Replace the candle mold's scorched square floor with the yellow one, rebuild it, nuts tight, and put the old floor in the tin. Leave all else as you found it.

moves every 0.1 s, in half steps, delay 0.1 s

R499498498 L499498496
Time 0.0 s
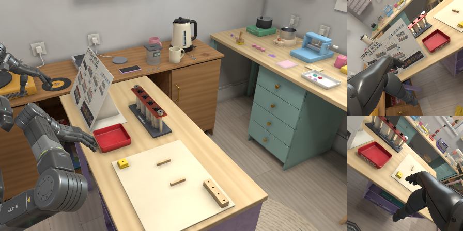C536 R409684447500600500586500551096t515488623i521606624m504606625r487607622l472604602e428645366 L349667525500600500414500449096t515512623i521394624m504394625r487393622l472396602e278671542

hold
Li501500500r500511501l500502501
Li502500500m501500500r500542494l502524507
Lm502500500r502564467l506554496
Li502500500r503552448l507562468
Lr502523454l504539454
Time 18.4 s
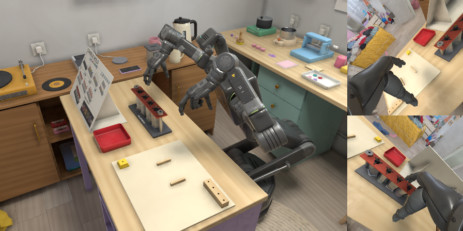C536 R477679574501600500420500439096t515488623i524605624m506606625r490540566l478539560e486652661 L523666488501600500596499526096t515512623i524395624m506394625r490460566l478461560e589672450

B511450567
B510454560
B508462550
B505471538
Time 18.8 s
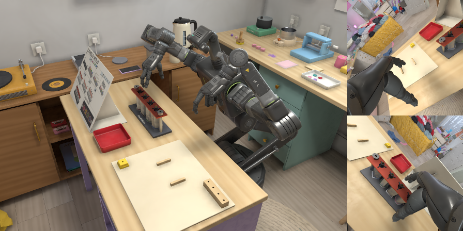C536 R473679569500600500433500426096t515488623i524605624m506606625r490540566l478539560e465652656 L534666493500600500590500544096t515512623i524395624m506394625r490460566l478461560e605673469

B503483523
B501493509
hold
hold
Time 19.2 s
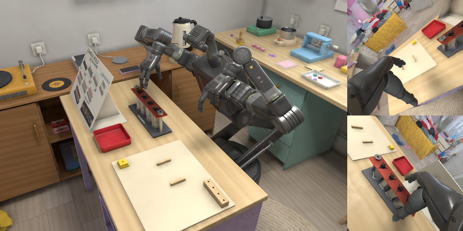C536 R472679568500600500436500423096t515488623i524605624m506606625r490540566l478539560e460651654 L537666494500600500588500548096t515512623i524395624m506394625r490460566l478461560e609673474

hold
hold
hold
hold
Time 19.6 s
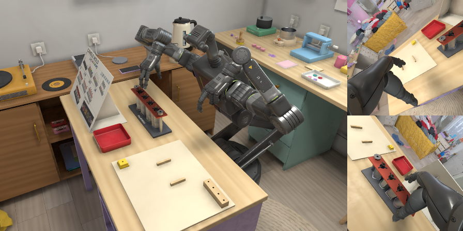C536 R472679568500600500436500423096t515488623i524605624m506606625r490540566l478539560e461652655 L536666495500600500588500547096t515512623i524395624m506394625r490460566l478461560e608673474

hold
hold
hold
R501504496500498500500t500503501i500494501m500497500 L491506506500506500500t500497501i500506501m500503500
R498506494500496500500t500509501i500488501m500491500 L479510516500512500500t500491501i500512501m500509500e467484494
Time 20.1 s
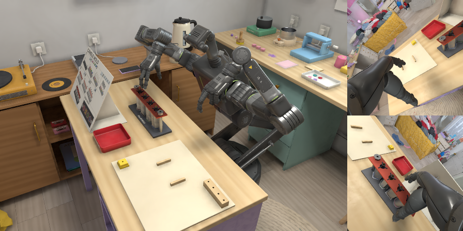C536 R472679568500600500436500423096t515488623i524605624m506606625r490540566l478539560e460652655 L536666495500600500588500547096t515512623i524395624m506394625r490460566l478461560e608673474

R496506493500494500500t500512501i500486501m500488500 L456518530500524500500t500488501i500514501m500512500
R494506493500492500500t500511500i500488500m500488500 L436524542500534500500t500489500i500512500m500512500
R494508493500492500500t500511500i500489500m500488500 L423530551500542500500t500489500i500511500m500512500
R494508491500492500500t500513500i500489500m500488500 L419530554501544502500t500487500i500511500m500512500
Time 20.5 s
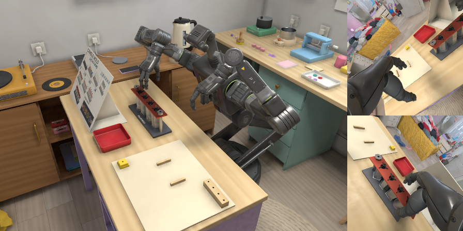C536 R470680567500600500440500420075t515501624i524589626m506593625r490540566l478539560e459654655 L525670502501600500596499529075t515499624i524411626m506407625r490460566l478461560e600671472

R491510488500490500500t500514500i500489500m500488500 L418530557501546502500t500486500i500511500m500512500
R488512487501486502500t500512500i500488500m500488500 L418530557501546502500t500488500i500512500m500512500e415476500
R488512487499484502500t500511500i500490500m500488500 L416530557501544502500t500489500i500510500m500512500e412478503
R488512487498484501500t500509500i500494500m500493500 L416532557501544502500t500491500i500506500m500507500e406480506
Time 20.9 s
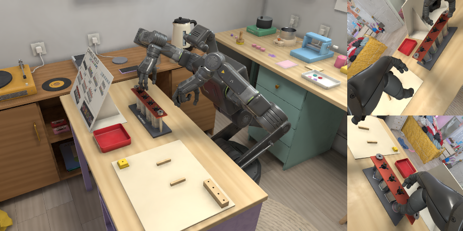C536 R468682565500600501446500416049t515514624i524577626m506580625r490540566l478539560e458656654 L509675513501600499600499501049t515486624i524423626m506420625r490460566l478461560e589669471

R488512487500488500500t500502500i500497500m500495500 L416530557502546501500t500498500i500503500m500505500e399486510
R493508489500490500500t500503500m500497500 L418528557502546501500t500497500m500503500e396490515
R496510491500492500500t500503499i500497499m500497499 L421532552501542502500t500497499i500503499m500503499e395496519
R496504493500494500500t501518496i499491498m500491497r500500498l501500498 L427526546501538502500t501482496i499509498m500508497r500499498l501500498
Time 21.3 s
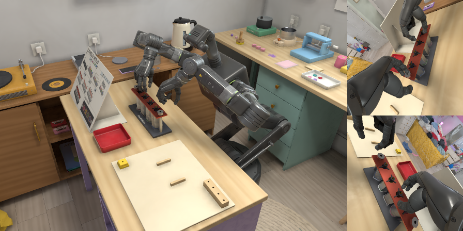C536 R465685562500600500455500411034t515521624i524570626m506571625r490540566l478539560e457660654 L489682527501600500593499464034t515479624i524430626m506429625r490460566l478461560e567668473

R498504494500494500500t500502500i500499500m500499500r501500500l501500500 L448518537501528502500t500498500i500501500m500501500r500499500l501500500
R498506494500494500500t501512498i499495499m500494499r500500499l500500499 L469514523501518502500t501489498i499505499m500506499r500500498l500500498
R498504494t499492502i501505501m500504502r500500501l500500501 L488508509501508502500t499508502i500495501m500496502r500500501l500500501
hold
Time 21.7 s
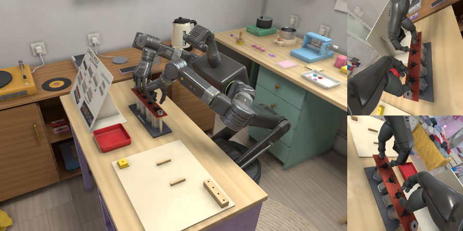C536 R464685561500600500458500409018t516532623i523565625m506566624r490540565l479539559e456661653 L479685534500600500585500448019t516468623i523435625m506434624r490460565l479461559e558669476

hold
hold
hold
hold
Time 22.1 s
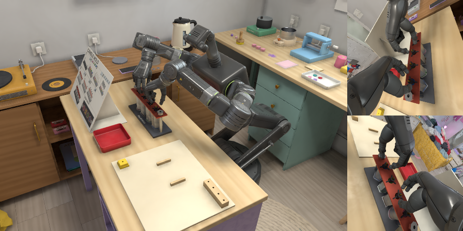C536 R464685561500600500458500409030t515524624i524569625m506570626r490540566l479539560e456661653 L479686534500600500585500448031t515476624i523431625m506430625r490459566l479461560e558669476

hold
R506502498 L505502497
hold
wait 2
R497512495 L497514495
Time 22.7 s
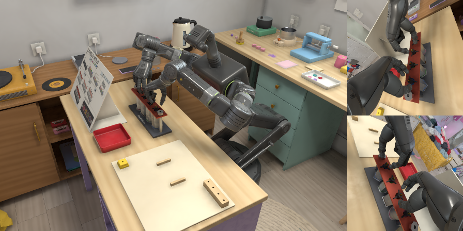C536 R464686561500600500458500409030t515524624i524569625m506570626r490540566l479539560e456661653 L479686534500600500585500448031t515476624i523431625m506430625r490459566l479461560e558669475

R494524491 L494526491
R494532493 L496534493
R499530496t500504500i500497500m500497500 L501532496t500496500i500503500m500503500
R502522499t500506500i500495500m500495500 L502524499t500494500i500505500m500505500
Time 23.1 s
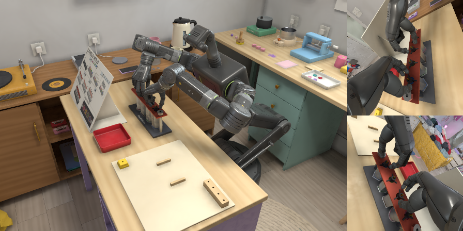C536 R463691560500600500458500409030t515524624i524569625m506569626r490540566l479539560e455664653 L478692533500600500585500448030t515476624i523431625m506430626r490459566l479461560e559672475

R502510499i500495500m500494500 L502512499m500505500
R504504499t500505500i500495500m500494500 L504506499t500495500i500505500m500505500
Rt500504500i500495500m500494500 Lt500496500i500505500m500505500
Rt500504500i500495500m500494500 Lt500496500i500505500m500505500
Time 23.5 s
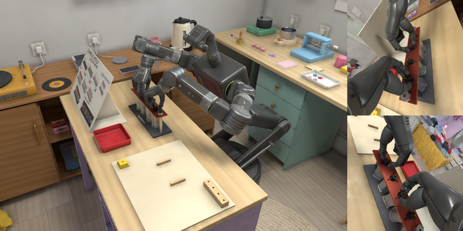C536 R463692560500600500458500409017t515531624i524563625m506563626r490540566l479539560e455664654 L478693533500600500585500448018t515469624i523437625m506436626r490459566l479461560e559673474

Rt500504500i500495500m500494500 Lt500496500i500505500m501506500
Rt500505500i500495500 Lt500496500i500505500m501505500
Rt501503499i499499499m500499499 Li500502500m500502500
Rt501507497i499498498m500497497r500500498l500500498 Lt501495498i500502499m500502498l500500499
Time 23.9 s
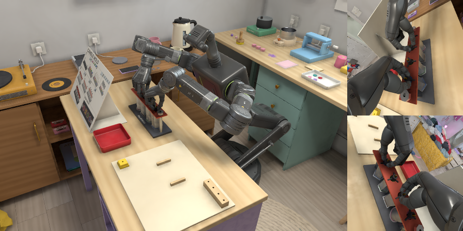C536 R463692560500600500458500409009t515534625i524558626m506558626r490540566l479539560e455664654 L478693533500600500585500448010t515467625i524442626m507442626r490459566l479461560e559673474

Rt501511496i499497498m500495497r500500497l501500497 Lt501491496i499503498m499503497r500500497l500500497
Rt500508497m500496498 Lt501488496i499505498m500505497l501500497
R502492499t500505499i499497500m500497499r500500497l501501497 L502494499t501490497r500500497
R502478499r500500497 L502480499r500500497l501499497
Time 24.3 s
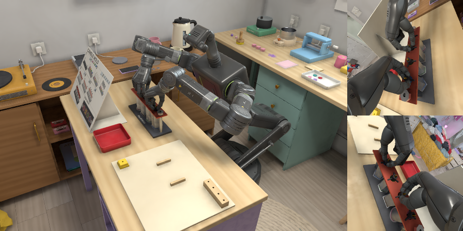C536 R463692560500600500458500409007t516535624i524558625m506557625r490540563l479539557e455664653 L478693533500600500585500448008t515464624i524441625m506442625r490460563l479461557e559673474

R503462497l500500498 L501462498i499506498e479468516
R507450496i500497499r500500497l500500498 L503450495r500500497
R525450493 L497450480r500500497l500500498
R550460487t499506498r500501497l500501498e511474501 L486460462
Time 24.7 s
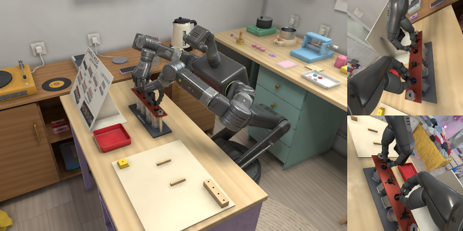C536 R465683560500600500458500409008t515535624i524558625m506557625r490540559l479540554e456660651 L477683531500600500585500448007t515464624i524442625m507442625r490460560l479460554e558668476

R573486481e511476493 L475482438t502491497r500499497l500500498
R591516476e507484488 L466506418
R589552477r499501499l500501499e500500485 L465544416
R573580481 L472576435r499499499l500499499
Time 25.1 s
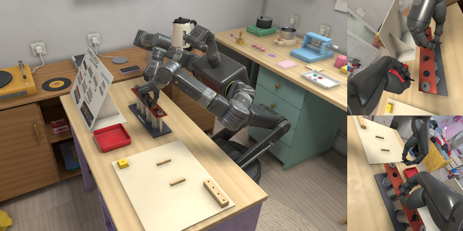C536 R481685555499600500458500409008t515535624i524558625m506557625r490541558l479541552e459654644 L470684517500600501585500448007t515464624i524442625m507442625r490459557l479460552e557671476

R560598486r500501499l500501499 L482600455
R557600487r500501499 L487608468
R549590489 L494600477r500499499l500499499e500536494
R537576492 L495582483
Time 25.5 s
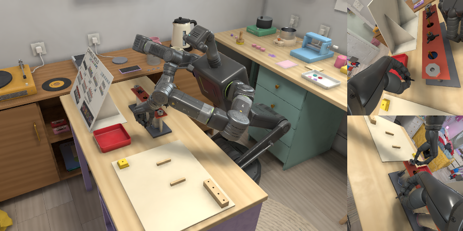C536 R491703553500600500458500409008t515535624i524558625m506557625r490542557l478542551e458658639 L467703510500600500585500448007t515464624i524442625m507442625r490458557l478459552e558679473

R525562493 L497566488
R515554496 L498558494
R510548497 L501550496
R506542498 L503540497
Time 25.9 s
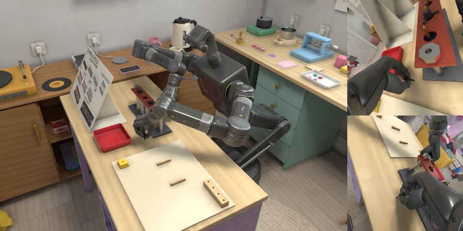C536 R496715552500600500458500409008t515535624i524558625m506557625r490542556l478542551e456663633 L466716508500600500585500448007t515464624i524442625m507442625r490457556l478458551e560686472

R503530497t500503499i500499499m500498499 L503528497t501495499i499503499m500502499
R502518499t500501500i500499500m500499500 L502518499t500499500i500501500m500501500
R502508499t500499500i500501500m500501500 L502508499t500501500i500499500m500499500
Rt500498500i500502500m500502500e495502522 Lt500501500i500498500m500498500
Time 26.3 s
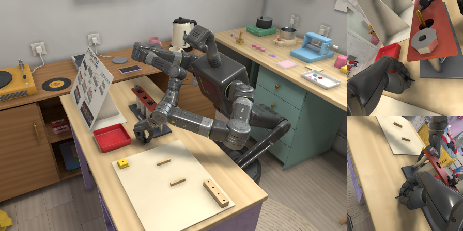C536 R496721552500600500458500409009t515534624i524558625m506558625r490542556l478542551e455667632 L466721508500600500585500448010t515466624i524441625m507441625r490457556l478458551e560689472

Rt500498500i500503500m500503500 Lt500502500i500497500m500497500
Rt500497500i500504500m500503500 Lt500503500i500497500m500497500
Rt500492500i500509500m500510500r500499502l500498502 Lt500509500i500490500m500491500r500500503l500501503
Ri500509500r500498506l500499503 Li500492500r500501504
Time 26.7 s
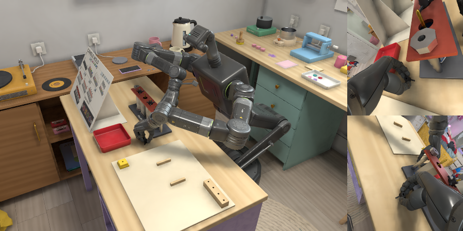C536 R496721552500600500458500409018t515530624i524563625m506563625r490542557l478541552e456666632 L466721508500600500585500448018t515469624i524437625m507437625r490457556l478458551e560689472

Rt500494500l501498506 Lm500493500r500502507l501502506
Li500498500l500501503
R502498499m500501500r500500502l500500503 L502498499t500501500r500500504l500500503
R502486499r500500502l500500502 L502488499r500500502l500500502
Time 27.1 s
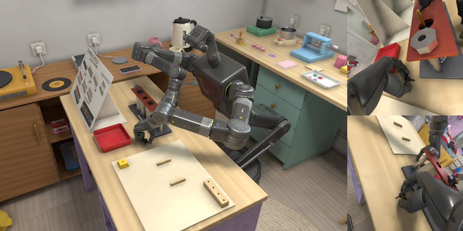C536 R496721552500600500458500409030t514524624i524570625m506569625r490540562l479539557e456666632 L466721508500600500585500448030t515475624i524431625m507430625r490459563l478460556e560689472

R502472499r500500502 L502474499r500500502
R500458500r500500502 L502462501
R497452505r500500502l500500501 L500456506r500500502l501500501e478470510
R489448513 L495452514e472468512
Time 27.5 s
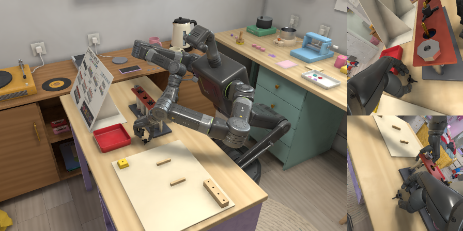C536 R496714552500600500458500409031t514524624i524570625m506570625r490540565l478540559e456664633 L466715508500600500585500448031t515476624i524430625m507430625r490459565l478460558e560687472

R481446524e496484565 L491450521e465466515
R468442535e497486583 L485446531l500501501
R460434546 L482438542
R457432555 L481436555
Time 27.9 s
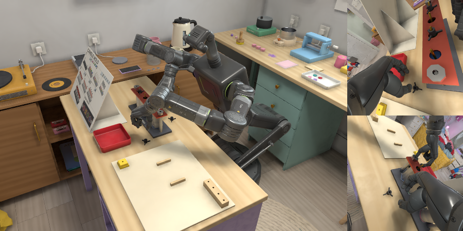C536 R490702558500600500458500409031t514524624i524570625m506570625r490540566l478540559e457659642 L463704513500600500585500448031t515476624i524430625m507430625r490459566l479461559e556681474

R453432556 L485438560
R448432553 L493440566
R442440548 L506448571
R429454537 L519460573e472460528
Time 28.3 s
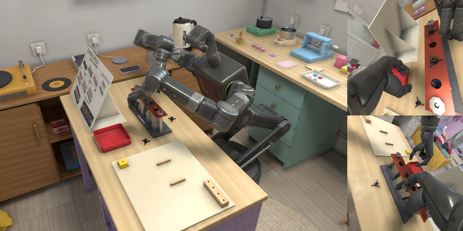C536 R479687570500600500458500409031t514524624i524570625m506570625r490540566l478540559e458658658 L460691527500600500585500448031t515476624i524430625m507430625r490459566l478461560e548673479

R415472524 L531472572e478464525
R413496506 L541484570e485466521
R422514496 L542496559500502500500
R444516490e495526522 L534498541
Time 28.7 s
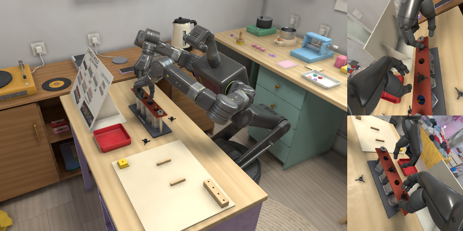C536 R460684575500600500458500409031t514524624i524570625m506570625r490540566l478540559e457664666 L468685543500600500585500448031t515476624i524430625m507430625r490459566l478461560e547666482

R469510492e499516521 L523500523
R490506494e502510522 L515500510
Re499516519 L507504502
R501500498
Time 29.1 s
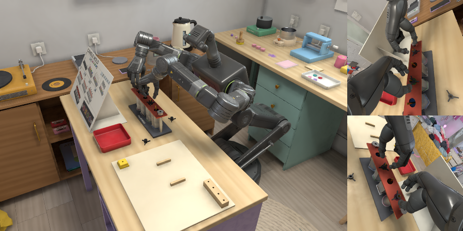C536 R456685574500600500458500409031t514524624i524570625m506570625r490540566l478540559e457664666 L471685547500600500585500447031t515476624i524430625m507430625r490459566l478461560e547665482

hold
hold
R504510499500498500500 L504510499500498500500
R504522499 L504524499
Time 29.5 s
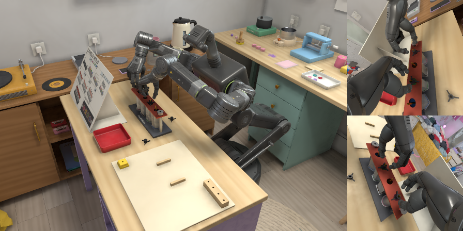C536 R456685574500600500458500409031t514524624i524570625m506570625r490540566l478540559e456665666 L470685547500600500585500447031t515476624i524430625m507430625r490459566l478461560e547665482

R502532499500500500500 L501536498500498500500
R502534499m500499500 L501538498i500501500
R502526499t501504500i500496500m500495500 L501528498500498500500t500496500i500505500m500504500
R502514499 L503516497
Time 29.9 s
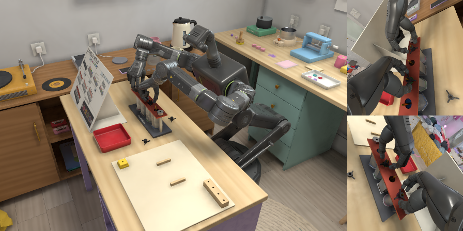C536 R455691574500600500459500409031t514524624i524570625m506569625r490540566l478540559e456668667 L470692546500600500586500448030t515476624i524431625m507430625r490459566l478461560e547668481

R503504497t500504500i500496500m500495500 L504506499i500505500m500504500
R503502497t500504500i500496500m500495500 Lt500497500i500505500m500504500
Ri500496500m500495500 Lt500497500i500505500m500504500
Rt500503500i500496500m500495500 Lt500497500i500505500m500504500
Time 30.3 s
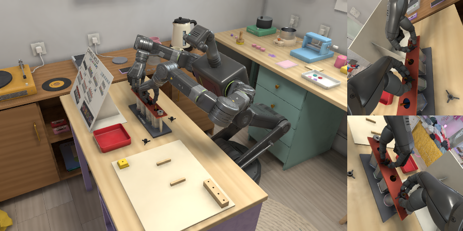C536 R455692574500600500459500409019t515529624i524565625m506563625r490540566l478540559e456668667 L470693546500600500586500449020t515471624i524437626m507435625r490459566l478461560e548668480

Rt500503500i500496500m500495500 Lt500497500i500506500m500504500
Rt500504500i500496500m500496500 Lt500497500m500504500
Rt500504500i500495500m500497500 Lt500496500m500504500
Rt500504500i500495500 Lt500496500m500504500
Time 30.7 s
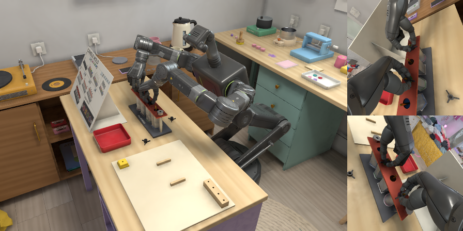C536 R455692574500600500459500409010t515533624i524559625m506557626r490540566l478540559e456669667 L470693546500600500586500449011t515468624i524443626m507441625r490459566l478461560e548668480

Rt500502499i499500500m500498499 Lt501499500i499502499m499500500
R502498499t500507498i499499499m500496498r500500498l501500498 L502498499t501495498i499505498m499502499r500500498l501500499
R502486499r500500497 L502486499t501491497i499506498m499503498r500500497l501500497
R502470499t500508498i499496499m500495498l501501497 L504470499t501492497
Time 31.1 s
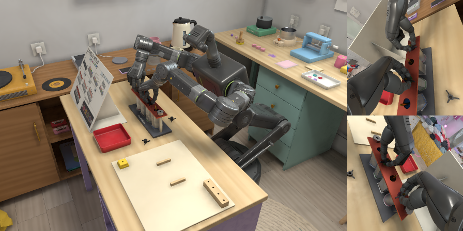C536 R455691574500600500459500409008t515534624i524559625m506557625r490540564l479540558e456668667 L470692546500600500586500449008t515466624i524444625m506442625r490459565l479461558e547668481

R502456501r500500497e508484514 L508458498t501493498r500500497l501500497
R500450506500502500500r500500497l500500498e511482518 L514454496501502502500r500500497l501499497e484476517
R490448517500512500500t500508498m499495498l500500498 L529458492501512502500t501494499e492482510
R478458533500526500500r500500497l500500498 L546474488500522500500r500500497l500500498e504494499
